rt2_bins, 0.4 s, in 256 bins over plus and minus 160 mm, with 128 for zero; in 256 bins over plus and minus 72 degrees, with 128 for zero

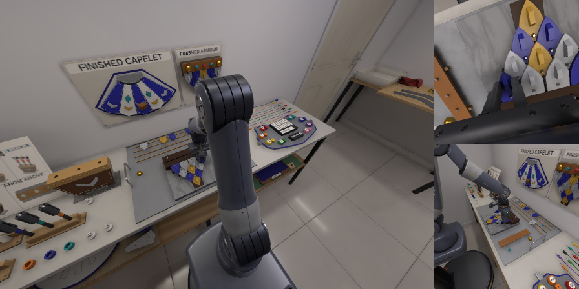R 473 -45 71, 0 0 -100, 2 100 0, 21. Base. Camera 12 115 675, 61 -33 -72, -48 -88 0

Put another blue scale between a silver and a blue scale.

0 136 131 140 128 127 128 206 128 128 128
